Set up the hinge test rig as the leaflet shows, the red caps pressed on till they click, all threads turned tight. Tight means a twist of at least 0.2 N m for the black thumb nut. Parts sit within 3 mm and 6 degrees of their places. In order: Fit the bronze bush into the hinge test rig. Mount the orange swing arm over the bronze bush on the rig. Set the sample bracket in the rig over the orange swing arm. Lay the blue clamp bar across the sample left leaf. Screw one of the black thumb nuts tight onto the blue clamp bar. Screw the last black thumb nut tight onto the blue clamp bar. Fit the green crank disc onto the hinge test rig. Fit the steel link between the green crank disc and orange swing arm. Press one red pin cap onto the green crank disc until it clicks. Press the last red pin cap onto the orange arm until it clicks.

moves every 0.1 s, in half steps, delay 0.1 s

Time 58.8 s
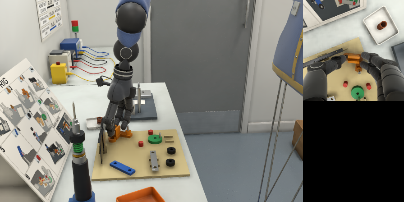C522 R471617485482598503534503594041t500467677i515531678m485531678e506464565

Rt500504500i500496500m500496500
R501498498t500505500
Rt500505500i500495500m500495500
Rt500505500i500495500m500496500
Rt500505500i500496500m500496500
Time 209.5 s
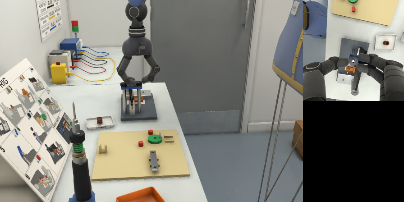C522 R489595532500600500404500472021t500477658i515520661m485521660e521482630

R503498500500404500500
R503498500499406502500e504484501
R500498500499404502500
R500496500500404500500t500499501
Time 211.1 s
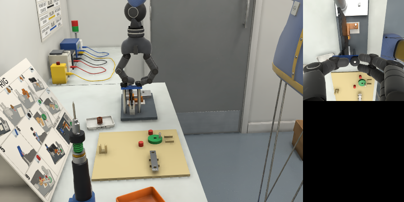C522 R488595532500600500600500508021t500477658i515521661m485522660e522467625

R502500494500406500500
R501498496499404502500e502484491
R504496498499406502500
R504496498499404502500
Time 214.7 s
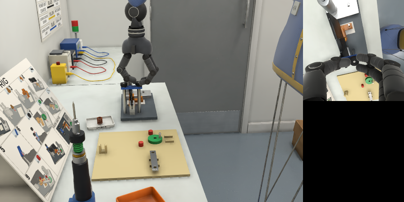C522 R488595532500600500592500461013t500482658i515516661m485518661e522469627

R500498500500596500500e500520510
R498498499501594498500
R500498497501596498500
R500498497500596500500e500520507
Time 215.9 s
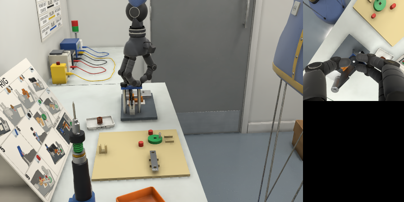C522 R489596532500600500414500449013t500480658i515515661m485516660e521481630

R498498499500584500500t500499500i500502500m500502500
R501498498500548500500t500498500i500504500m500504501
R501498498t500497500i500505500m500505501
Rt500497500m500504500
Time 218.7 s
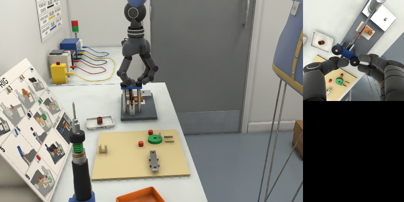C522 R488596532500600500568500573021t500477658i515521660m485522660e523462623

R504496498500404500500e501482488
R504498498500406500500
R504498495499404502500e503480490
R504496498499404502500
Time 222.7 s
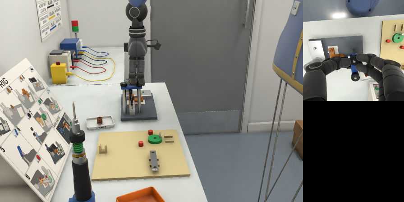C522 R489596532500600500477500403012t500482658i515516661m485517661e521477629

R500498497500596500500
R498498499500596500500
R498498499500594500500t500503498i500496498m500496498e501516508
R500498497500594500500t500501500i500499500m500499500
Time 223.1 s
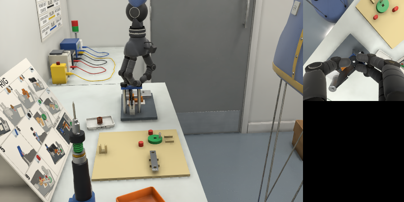C522 R489596532500600500423500436013t500481658i515516660m485517660e521480630

R500498497500592500500t500499500i500501500m500501500
R501498498500564500500t500498500i500503500m500503500
R501498498t500497500i500505500m500505500
R502498497500504500500t500497500e502496501
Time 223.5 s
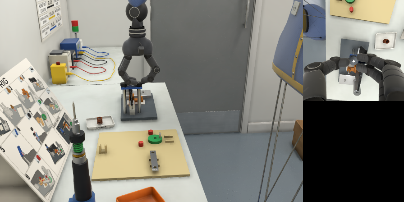C522 R489596532500600500401500486017t500479658i515518660m485519660e521483631

R502498497i500503500e502496501
Rt500498500
R501496498500496500500t500500501i500502500m500501500
R501496498500468500500t500501500i500501500
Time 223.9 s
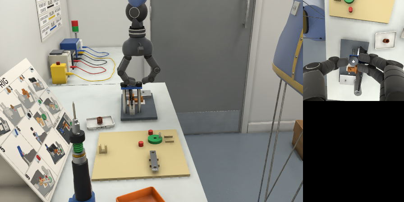C522 R489596532500600500401500486022t500476658i515521661m485521660e521482631

R503498500500430500500t500501500
R503498500500408500500e501490498
R501496498499406502500
R500496500499406502500e504484501
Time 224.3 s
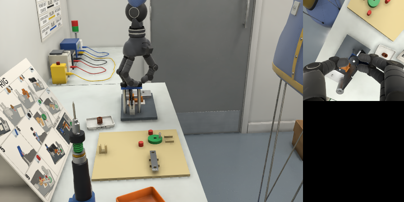C522 R489596532500600500428500430022t500477659i515522661m485522660e522480630

R500498500502406501500
R501496498502406501500
R501496498499406502500e504486501
R501496498499406502500
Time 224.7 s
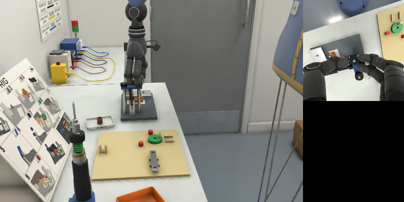C522 R489596532500600500493500400022t500477659i515522661m485522660e522476629

R501498498500406500500
R500498497500404500500e501486496
R500498497500406500500
R501496498502406501500
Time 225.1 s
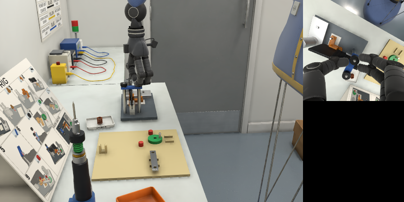C522 R488596532501600500561500421022t500477659i515522661m485522660e522473628

R501498496499406502500e502484494
R501498496499406502500
R501496498499406502500
R502496497500406500500e500484493
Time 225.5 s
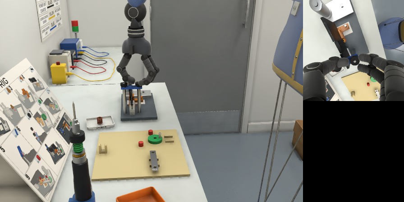C522 R488596532500600500598500481022t500477659i515522661m485522660e522469626

R502498497500406500500
R502498494499406502500
R504500495499404502500e502484491
R502498497500406500500
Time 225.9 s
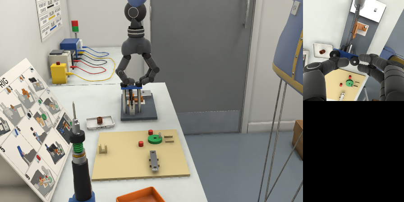C522 R488596532500600500586500551021t500477659i515522661m485522660e522464624

R502496497500408500500
R504496498499406502500e503482492
R504496498499404502500
R504496498499404502500
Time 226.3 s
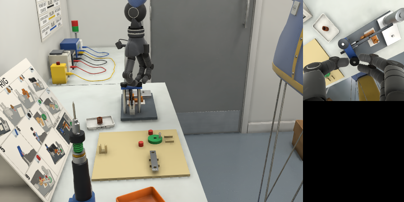C522 R488596532500600500539500592022t500477659i515522661m485522660e523461622

R504496498499406502500e504480491
R504498498500406500500
R504498498500406500500
R504498498499406502500t500504500i500495499m500496500
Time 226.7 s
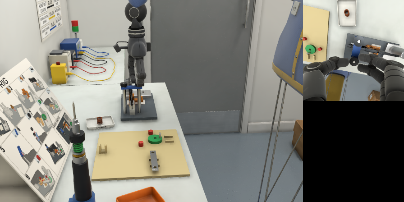C522 R489596531500600500459500591022t500477659i515522661m485522660e523455619

R506496499499406502500t500505500i500494499m500495500e504480491
R504496501500406500500m500495500
R503498500500430500500t500499500i500495500m500495500
R500498500500470500500i500495501m500499500
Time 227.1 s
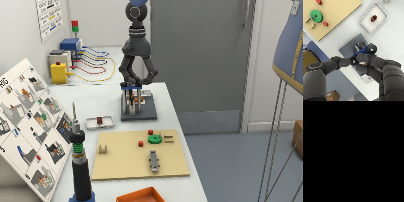C522 R489595532500600500412500548013t500481659i515516660m485517661e524451616

Rt500499499i500500499
Rt500507496i500497497m500495497
Rt500511495i500495496m500493496
R502498497500526500500t500507497i500496498m500495497e496530519
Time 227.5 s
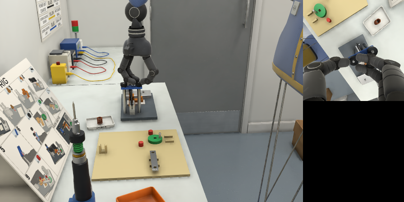C522 R489596532501600500411501546013t500480658i515515660m485516660e524451616

R502498497500564500500t500507497i500495498m500494497e493552532
R500498497502588501500t500509495i500492496m500491495
R500498497502594501500t500510494i500491495
R500498497500596500500t500512494i500490495m500489494
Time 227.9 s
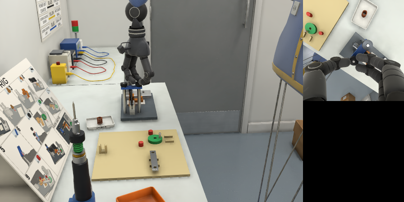C522 R489595532500600500451500587012t500481658i515516660m485516660e523459621

R500496497500596500500t500513493i500489494m500488493e498524513
R500496497501594498500
R498496496501594498500
R497496498500594500500e499522512
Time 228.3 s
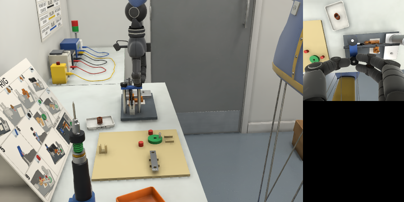C522 R489595532501600500513500599012t500481658i515516660m485517660e523462623

R498496499502594501500
R498496499502596501500
R498496499500594500500e498520509
R498496499500592500500e500502503
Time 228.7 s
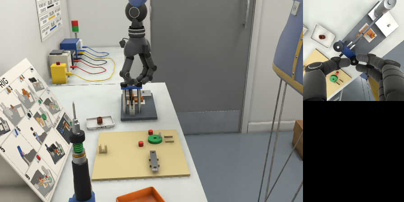C522 R488596532500600500576500565012t500481658i515516660m485517661e522467625

R498496499501586498500
R498496499501588498500e500514507
R498496499500592500500
R498496499500594500500e500518510
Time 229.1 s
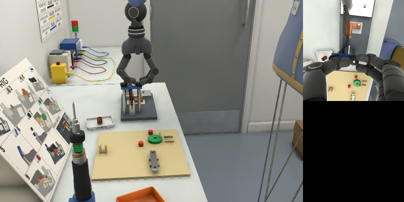C522 R488596532500600500600500504012t500482658i515516660m485517661e522469626

R498496499500596500500
R498496499500590500500
R498496499500574500500e501514508
R498496499501560498500
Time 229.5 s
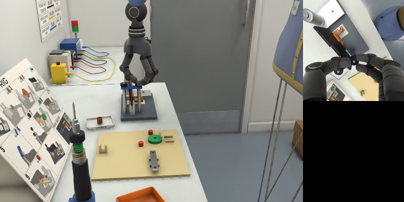C522 R489596532500600500579500439012t500482658i515516660m485517661e522473628

R498496499501554498500t500512494i500487493m500486492
R498496499500550500500e500508503
R498496499502550501500e501492498
R498496499502552501500
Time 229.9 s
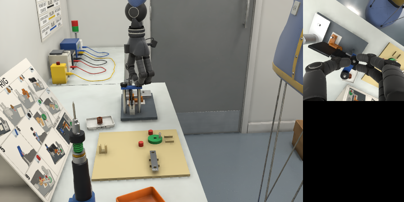C522 R489596532500600500544500410012t500482658i515516660m485517661e522473628

R498496499500552500500e502504507
R498496499500552500500
R498496499500552500500
R498498499500550500500e502496501
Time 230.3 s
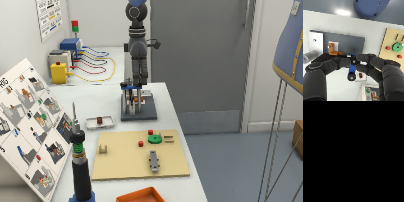C522 R489596532500600500506500400012t500482658i515516661m485517661e522475629

R498498499500538500500e504476495
R501498498500482500500e499516504
hold
hold
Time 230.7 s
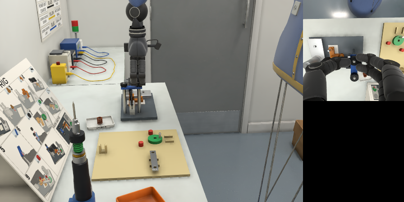C522 R489596532500600500504500400012t500482658i515516661m485517661e522474628

hold
hold
R500498497500510500500e502484497
R500498497499520502500e505470494
R498498499500524503500
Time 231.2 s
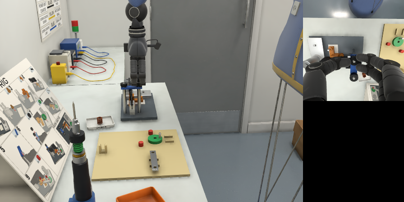C522 R489596532500600500499500400012t500482658i515516661m485517661e522471628

R498498499500524500500
R497500498500518500500
R497500498
hold
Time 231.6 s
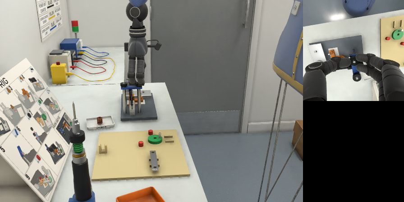C522 R489595532500600500486500401012t500481658i515515661m485518661e522471627

hold
R497498498t500506497i500494496m500492496
Rt500501500i500500501m500499500
R497496498t500498500i500502500m500502500
Rt500497500i500503500m500503500
R498494499t500496500i500504500m500505500
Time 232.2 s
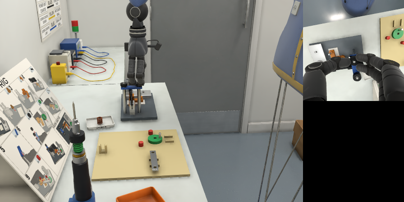C522 R489595532500600500486500401014t500480659i515516661m485519661e522471627

Rt500496500i500507499m500504500
R501494498i500507499m500502499
R502490497i500505499
R503476492i500501500e504486498
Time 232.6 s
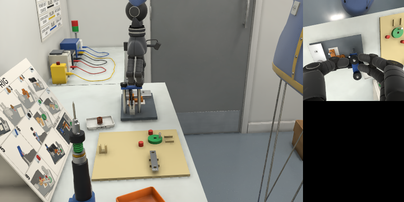C522 R489595532500600500485500401024t500476658i515523660m485523661e522471628

R506464482t500497500i500502500m500503500e502478491
R518472446t500490500i500509500m500511500e483488465
R528492409t500490500m500510500e464496431
R534516388501498498500e452508410
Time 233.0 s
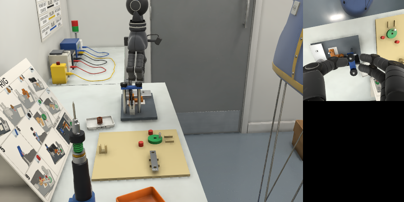C522 R490590527499600500485500401030t500473658i515526660m485526660e521467624

R534532383e450524403
R535544386e452536404
R534548391e456542405
R533554395499498502500e460548403
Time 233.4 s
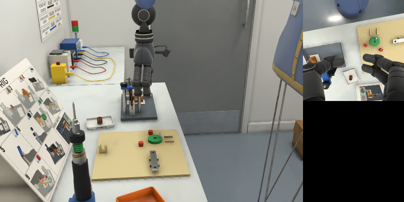C522 R497596502500600501486501401044t500466658i515533660m485533660e511471601

R531560401e466550405
R524564421e475550424
R517562448e483548450
R509552474
